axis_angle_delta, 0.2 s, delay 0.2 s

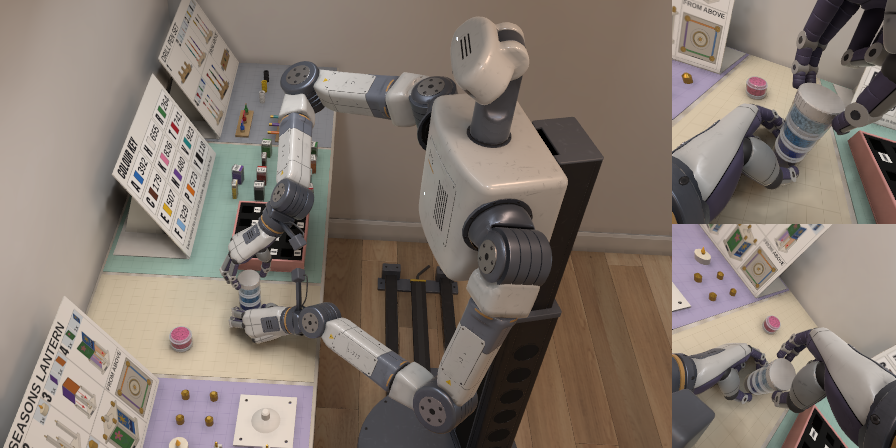R 488 -125 929, 0 0 -100, 99 14 0, 48, tips 8 15 124, 25 76 125, 8 79 125, -10 43 56, -22 42 51. L 489 -122 824, 15 -78 -60, -98 -19 0, 50, tips 12 -14 124, 25 -79 126, 6 -79 126, -10 -43 56, -22 -42 51. Base. Camera 575 1041 2192, -17 -71 -69, -98 20 3

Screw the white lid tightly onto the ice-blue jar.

right position: 0.0 0.0 2.3; rotation: -0.20 0.08 -0.98 0.3; gripper: 7.6; thumb: 0.7 -1.3 0.0; index: -0.1 1.6 0.0; middle: -0.1 1.3 0.0; ring: 0.0 -0.3 0.8; little: 0.0 -0.3 0.6
left position: -0.1 0.1 0.0; rotation: -0.04 0.18 0.98 0.3; gripper: 8.1; thumb: 0.2 1.6 0.0; index: -0.1 -1.6 0.0; middle: 0.0 -1.6 -0.1; ring: 0.0 0.3 0.8; little: 0.0 0.3 0.5
base: 0.0 0.0 0.0
